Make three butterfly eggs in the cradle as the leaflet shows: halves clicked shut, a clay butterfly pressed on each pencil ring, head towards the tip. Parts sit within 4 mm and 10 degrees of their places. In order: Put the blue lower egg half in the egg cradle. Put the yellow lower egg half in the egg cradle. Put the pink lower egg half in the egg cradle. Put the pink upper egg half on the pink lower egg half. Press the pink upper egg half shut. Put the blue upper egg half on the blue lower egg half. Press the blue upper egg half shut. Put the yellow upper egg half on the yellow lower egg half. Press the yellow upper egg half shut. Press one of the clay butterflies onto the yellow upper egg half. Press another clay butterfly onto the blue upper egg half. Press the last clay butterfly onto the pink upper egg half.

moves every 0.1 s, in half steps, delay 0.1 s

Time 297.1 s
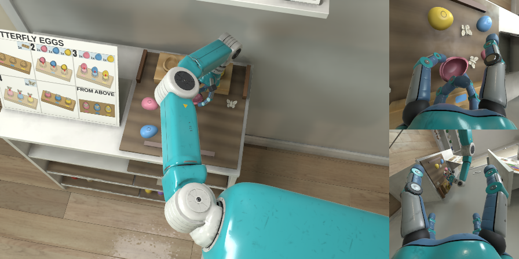C566 R639709355406530517504462592126t500427623i572500623m500572623r428500623e698741293 L505786408451579462438438452045t500576623i529500625m500517579r473500625e493716374

L482468524500546500500
L479474530501556498500
L476480535501562498500
L476484535500564500500e477466495
L476488535500564500500
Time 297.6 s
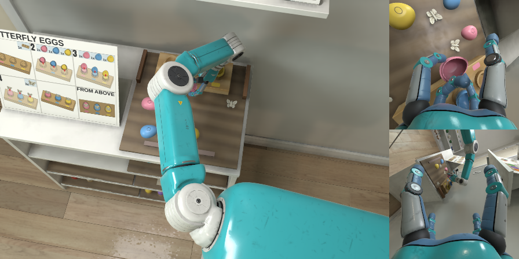C566 R639709355406530517504462592126t500427623i572500623m500572623r428500623e698741293 L499780417439579491422438489045t500576623i529500625m500517579r473500625e488708373

L476488535501564498500
L474492534501564498500
L474492534501564498500
L476494535501564498500
L475494536503564499500
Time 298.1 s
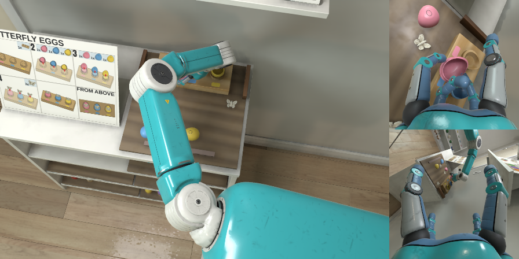C566 R639709355406530517504462592126t500427623i572500623m500572623r428500623e698741293 L492778428445579527429439536045t500576623i529500625m500517579r473500625e476702370

L473496535503564499500e450482478
L473498535501564498500e449484475
L473498535501562498500e449488473
L474502534500560500500
L478510528500552500500
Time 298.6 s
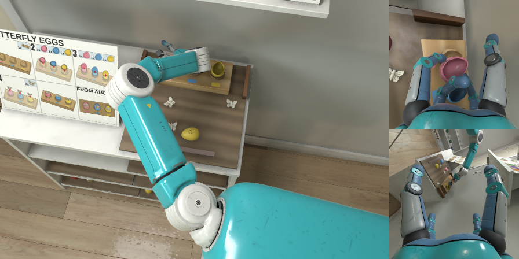C566 R639709355406530517504462592126t500427623i572500623m500572623r428500623e698742294 L486779438469579553461439569045t500576623i529500625m500517579r473500625e463699363

L482512524501542498500
L490506513501524498500
hold
hold
L498510496
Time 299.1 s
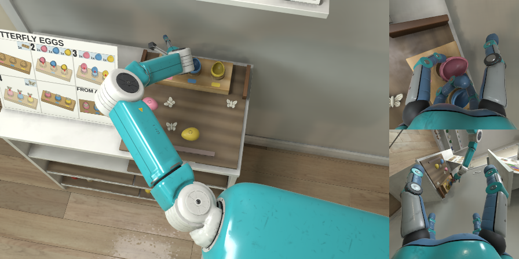C566 R639709355406530517504462592126t500427623i572500623m500572623r428500623e698742294 L484781442481579558475439575045t500576623i529500625m500517579r473500625e459700361

L496522495
L498522496
L499514497
hold
hold
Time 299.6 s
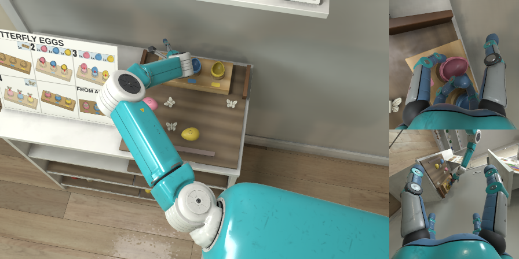C566 R639709355406530517504462592126t500427623i572500623m500572623r428500623e698742294 L483785441480579558475439575045t500576623i529500625m500517579r473500625e460702362

L500500500
hold
Li506500500r494500500
Li508500500r492500500
Li508500500r492500500
Li509500500
Li502500499r499500499
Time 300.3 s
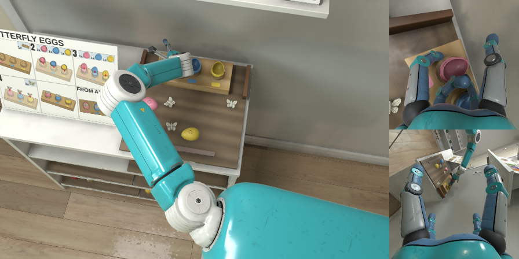C566 R639709355406530517504462592126t500427623i572500623m500572623r428500623e698742294 L483786442480579558475439575045t500576623i537500625m500517579r465500625e460702362

Li498500499
Li497500499
Li498500499r500500499
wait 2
L495474492497494498500t500499500
L491452485492486497500
L484444473486474496500
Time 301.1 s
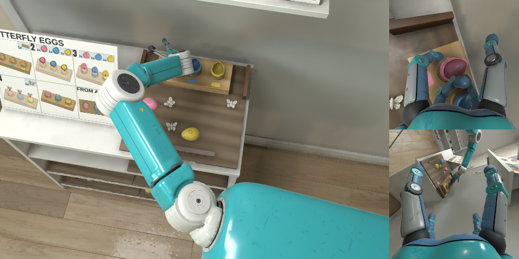C566 R639709355406530517504462592126t500427623i572500623m500572623r428500623e698742294 L483782441480580556472440575045t500575623i535500624m500517579r465500623e460701362

L478454463481462493500
L474466458477454488500
L470476453476450485500
L470484450478448482500
L470492450479448480500e483490485
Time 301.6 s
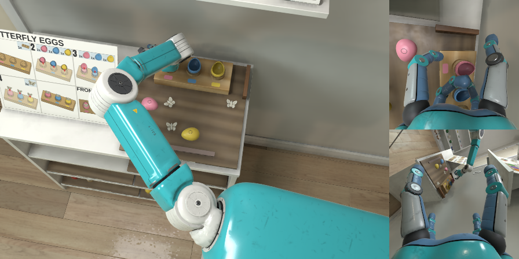C566 R639709355406530517504462592126t500427623i572500623m500572623r428500623e698742294 L476773428472592528434461565044t500575623i535500624m500517579r465500623e456694358

L469500452480448478500e482494484
L469504452484448476500e477500484
L467514451487448475500
L467522451490450475500
L470534453491454476500
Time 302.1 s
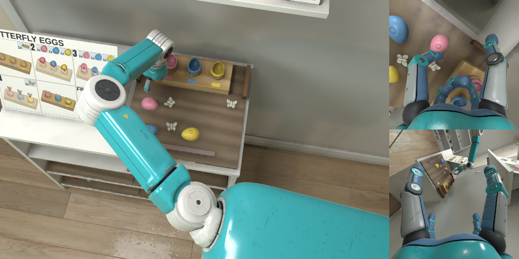C566 R639709355406530517504462592126t500427623i572500623m500572623r428500623e698741293 L468777415487599504405487529044t500575623i535500624m500517579r465500623e449695352

L474544458493458477500
L481552470496470483500
L488550481499482490500
L496530491
L499510497
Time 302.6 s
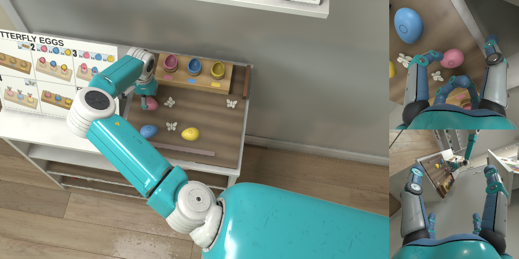C566 R639709355406530517504462592126t500427623i572500623m500572623r428500623e698741293 L464789408500600500400500505044t500575623i535500624m500517579r465500623e444699349

L500498500500500500500
hold
L501500498
L502518497
L503534495
L502536497
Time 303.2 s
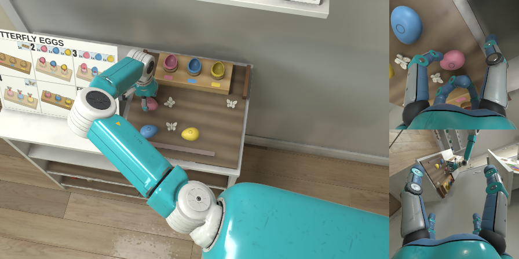C566 R639709354406530517504462592126t500427623i572500623m500572623r428500623e698741293 L464792407500600500400500505044t500575623i535500624m500517579r465500623e445702350

L501526498e510508511
L500512500
hold
L499500497r499500500
Lr498500501
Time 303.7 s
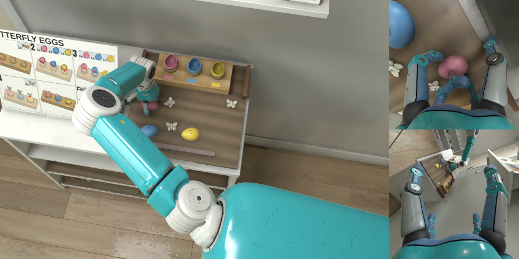C566 R639709354406530517504462592126t500427623i572500623m500572623r428500623e698741293 L464797408500600500400500505044t500575623i535500624m500517579r466500623e446703351

Li492500500r507500501
Li493500502r507500502
Li492500501
Li490500500
Li489500498
Li488500498
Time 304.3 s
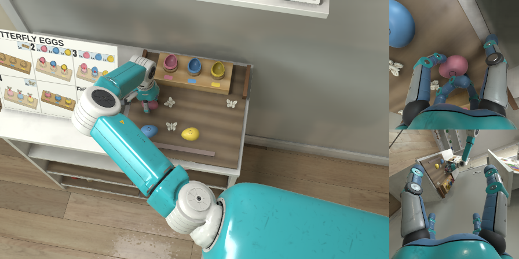C566 R639709354406530517504462592126t500427623i572500623m500572623r428500623e698741293 L464797408500600501400500505044t500575623i525500625m500517579r469500625e446702351

Li487500496
Li486500495
Li485500494
Li485500494
Li485500494
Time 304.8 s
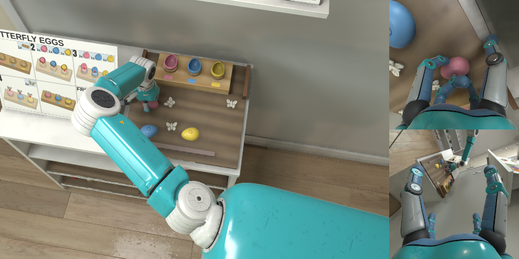C566 R639709354406530517504462592126t500427623i572500623m500572623r428500623e698741293 L464797407500600501400500505044t500575623i520500624m500517579r467500625e446702351

hold
hold
L498494499i486500494
L498484499
L499468502i487500494
L500456500i490500494
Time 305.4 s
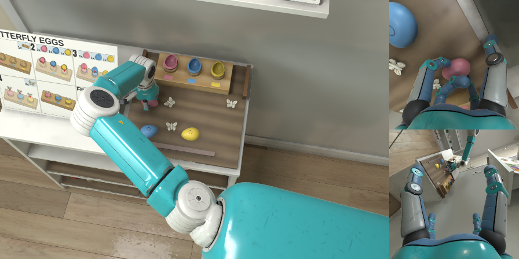C566 R639709355406530517504462592126t500427623i572500623m500572623r428500623e698741293 L464794408500600500400500505044t500575623i516500623m500517579r463500626e445701350

L499468497
L498486499
hold
hold
Li507500500r499500498
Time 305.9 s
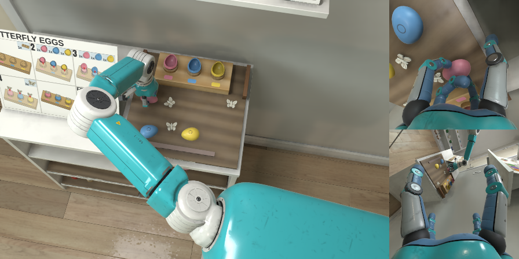C566 R639709355406530517504462592126t500427623i572500623m500572623r428500623e698741293 L464790408500600500400500505044t500575623i515500621m500517579r462500627e445699349

Li507500499r495500498
Li507500499r494500497
Li507500499r497500498
Li511500501r505500498
Li513500502
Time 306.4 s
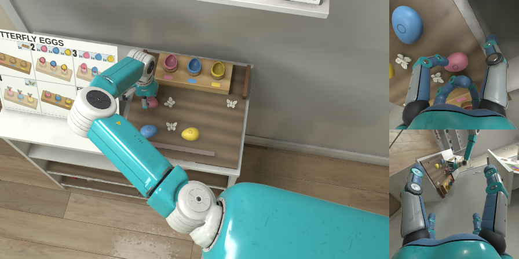C566 R639709355406530517504462592126t500427623i572500623m500572623r428500623e698741293 L464790408500600500400500505044t500575623i525500620m500517579r459500623e445699349

Li509500503r506500500
Li505500502
hold
hold
L500496507500496500500
L500496514500494500500
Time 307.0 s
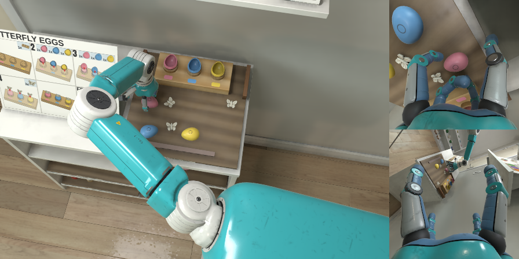C566 R639709355406530517504462592126t500427623i572500623m500572623r428500623e698741293 L464790408500600500400500505044t500575623i535500623m500517579r465500623e445700350

L501498510
hold
hold
hold
L498514499
L498532499500502500500
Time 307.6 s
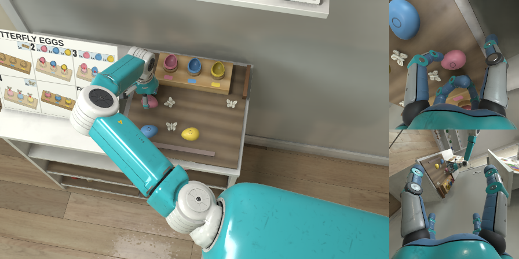C566 R639709355406530517504462592126t500427623i572500623m500572623r428500623e698741293 L464790410500600500400500502044t500575623i535500623m500517579r465500623e446701351

L498534499
L499524497
L501512498
hold
hold
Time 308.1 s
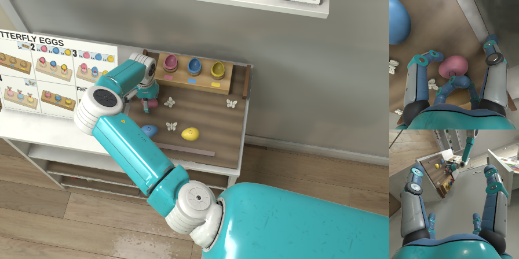C566 R639709355406530517504462592126t500427623i572500623m500572623r428500623e698741293 L464797410500600500400500503044t500575623i535500623m500517579r465500623e447704352

Li491500500
Li492500501r509500500
Li492500501r507500502
Li491500500
Li490500499
L499500497500500500500i490500499
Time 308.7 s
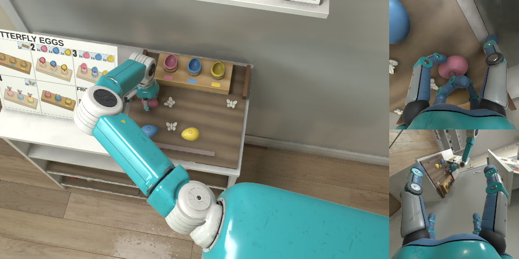C566 R639709354406530517504462592126t500427623i572500623m500572623r428500623e698741293 L464797410500600500400500503044t500575623i527500624m500517579r471500625e447704352

Li489500498r502500500
hold
Lr503500500
hold
hold
L498492499i492500498
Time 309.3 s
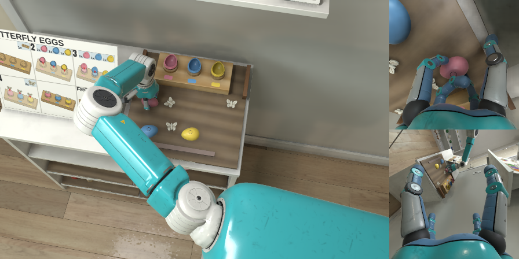C566 R639709354406530517504462592126t500427623i572500623m500572623r428500623e698741293 L464796410500600500400500503044t500575623i523500625m500517579r469500625e447704352

L498482499
L500466500
L501456498i494500498r506500499
L501468498
hold
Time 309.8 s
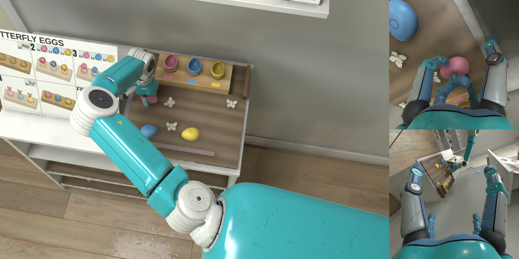C566 R639709354406530517504462592126t500427623i572500623m500572623r428500623e698741293 L464789410500600500400500503044t500575623i521500625m500517579r467500626e445700350

hold
L503478507500490500500
L508458514500478500500e508482505
L514454523500462500500e516482512
L521464530500450500500e522490518
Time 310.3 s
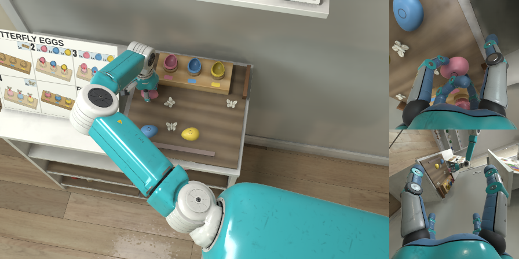C566 R639709354406530517504462592126t500427623i572500623m500572623r428500623e698741293 L465784412500600500400500492044t500575623i521500625m500517579r467500626e446699350

L523472535499442502500e527498524
L523476535499440502500e531498526
L524480536500440500500
L524482536500440500500
L524486536502440501500
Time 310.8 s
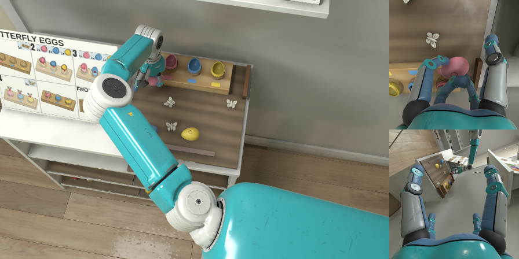C566 R639709355406530517505462592126t500427623i572500623m500572623r428500623e698741293 L472778423500600500422500437044t500575623i521500625m500517579r467500626e455698358

L524488536502440501500
L523490535500440500500
L523492535499440502500
L523494535499440502500e550510529
L524496536500440500500
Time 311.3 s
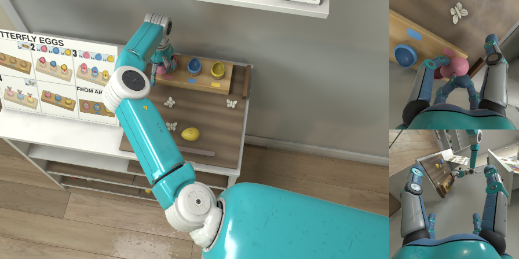C566 R639709355406530517505462592126t500427623i572500623m500572623r428500623e698741293 L478776433500600500468500405044t500575623i521500625m500517579r467500626e466701365

L524498536502440501500
L522502533500442500500
L519508526500452500500
L513512520500462500500
L507506511500478500500
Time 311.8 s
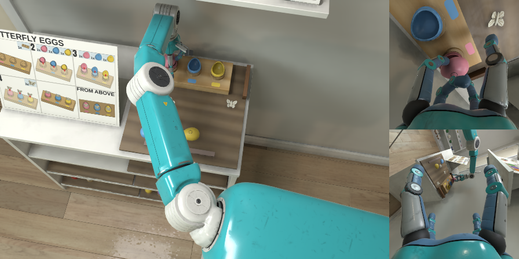C566 R639709355406530517505462592126t500427623i572500623m500572623r428500623e698741293 L484777441500600500515500401044t500575623i521500625m500517579r467500626e479708371

hold
hold
hold
hold
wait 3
L500506500
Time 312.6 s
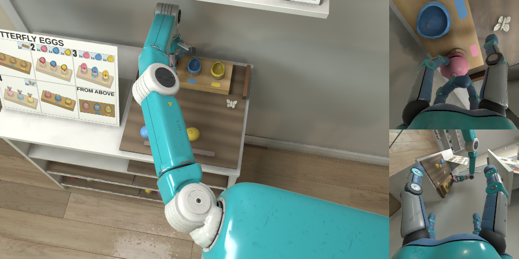C566 R639709355406530517504462592126t500427623i572500623m500572623r428500623e698741293 L484777442500600500519500402044t500575623i522500625m500517579r467500626e480709371

L502514501
L503516499
L498512499
hold
hold
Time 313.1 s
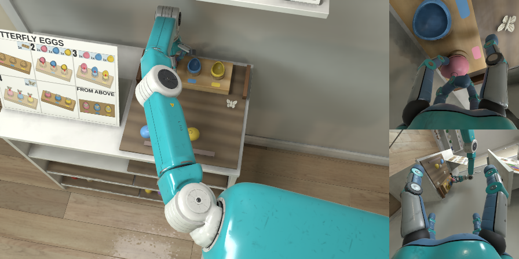C566 R639709355406530517504462592126t500427623i572500623m500572623r428500623e698741294 L484781442500600500518500402044t500575623i522500625m500517579r467500626e482712372

L501498498
hold
hold
Li510500500r493500498
Li508500499
Lr493500498
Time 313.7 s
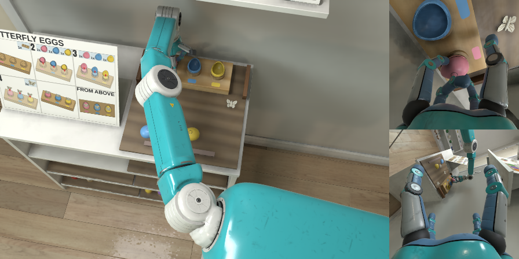C566 R639709355406530517504462592126t500427623i572500623m500572623r428500623e698741294 L484781442500600500519500402044t500575623i523500625m500517579r466500626e482712372

Li509500499r498500498
Lr503500498
Li505500499r504500499
hold
hold
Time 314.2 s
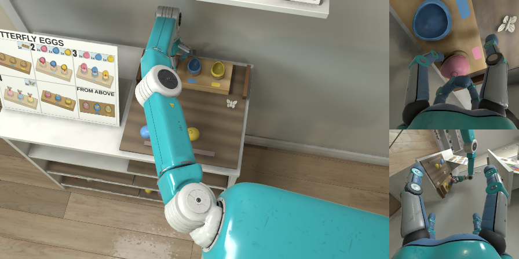C566 R639709355406530517504462592126t500427623i572500623m500572623r428500623e698741294 L484781442500600500518500402044t500575623i535500623m500517579r465500623e482712372

hold
L496486500
L488476500
L471468498
L457470494
L458484495
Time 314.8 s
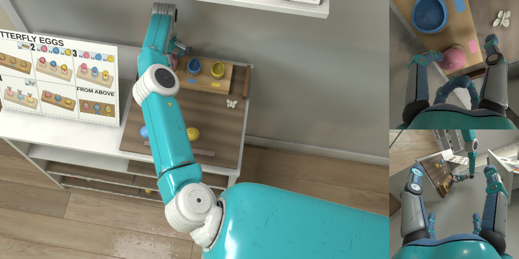C566 R639709355406530517504462592126t500427623i572500623m500572623r428500623e698741294 L480776442500600500519500402044t500575623i535500623m500517579r465500623e480710371

L469502497
L485514498
L497518498
L499522497
L497528498
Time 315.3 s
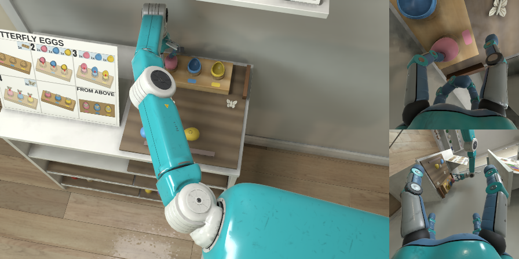C566 R639709354406530517504462592126t500427623i572500623m500572623r428500623e698741294 L475777442501600501519501402044t500575623i534500622m500517579r465500623e478711371

L495528497i502500503
Li500500503
Li498500503
Li497500503
L492520497i496500502
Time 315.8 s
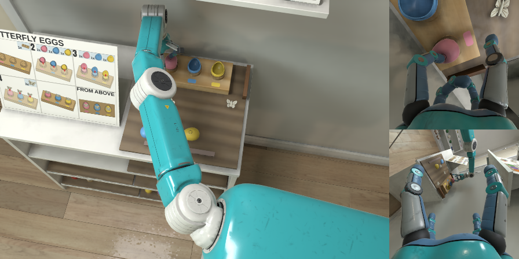C566 R639709354406530517505462592126t500427623i572500623m500572623r428500623e698742293 L476778442503600501518501402044t500575623i532500620m500517579r465500623e478712371

L492502497
L492484495497502505500i496500502e495478497
Re500498500 L490476478499510506500i498500502e464450487
L493474458500518504500i504500502e439440474
L487480438502528501500i506500501e420442462
